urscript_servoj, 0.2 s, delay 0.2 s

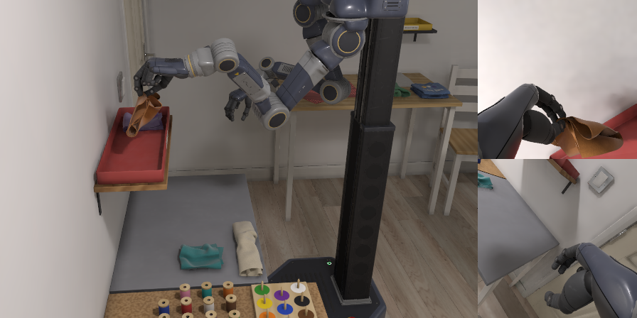R joints 46 -21 -4 114 45 -75 -73, 345 -243 203, 19 8 -98, 89 41 20, 39, tips 15 20 124, 24 74 125, 6 74 125, -10 41 66, -22 39 59. L joints 1 46 30 94 16 -72 -33, 646 335 512, 59 -2 -81, -81 2 -59, 0, tips 16 -42 123, 24 -55 125, 6 -54 124, -10 -43 56, -22 -42 51. Torso joints 760. Base. Camera 515 1616 942, -8 -89 -44, -100 9 0
servoj([0.7949, -0.3737, -0.0625, 1.9913, 0.7786, -1.3040, -1.2669]) # right
rq_move(151) # right
set_thumb([0.015, 0.020, 0.124]) # right
set_index([0.024, 0.074, 0.125]) # right
set_middle([0.006, 0.074, 0.125]) # right
set_ring([-0.010, 0.041, 0.066]) # right
set_little([-0.022, 0.039, 0.059]) # right
servoj([0.0217, 0.8002, 0.5186, 1.6401, 0.2876, -1.2525, -0.5838]) # left
rq_move(255) # left
set_thumb([0.016, -0.042, 0.123]) # left
set_index([0.024, -0.055, 0.125]) # left
set_middle([0.006, -0.054, 0.124]) # left
set_ring([-0.010, -0.043, 0.056]) # left
set_little([-0.022, -0.042, 0.051]) # left
set_torso([0.760])
set_base([0.000, 0.000, 0.0000])

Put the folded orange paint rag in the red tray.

servoj([0.7951, -0.3741, -0.0618, 1.9922, 0.7790, -1.3052, -1.2671]) # right
rq_move(150) # right
set_little([-0.021, 0.039, 0.059]) # right
servoj([0.0430, 0.8731, 0.5014, 1.4155, 0.2600, -1.0956, -0.6067]) # left
set_thumb([0.017, -0.053, 0.118]) # left
set_index([0.022, -0.048, 0.122]) # left
set_middle([0.006, -0.048, 0.121]) # left
set_little([-0.021, -0.041, 0.051]) # left
set_base([0.000, 0.000, -0.0003])
